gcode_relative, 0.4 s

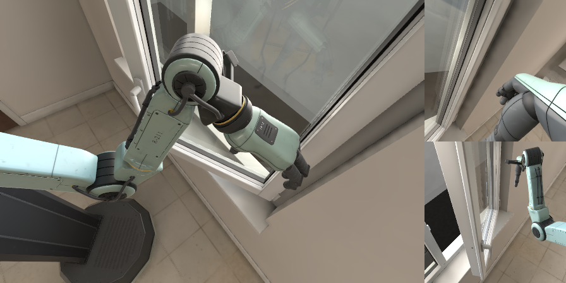R 696 140 1309, 16 8 -98, 94 -31 12, 111, tips 19 -13 148, 25 125 149, 5 109 149, -16 117 146. Camera 568 -69 1687, 2 53 -85, 99 10 9

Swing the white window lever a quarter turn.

G91 G1 X0.0 Y0.0 Z0.0 A0.0 B0.0 C0.0 S80.8
M100 (index) -3.8 0.0 -1.0
M100 (middle) 2.1 -35.5 -44.7
M100 (ring) 3.1 -47.2 -61.2
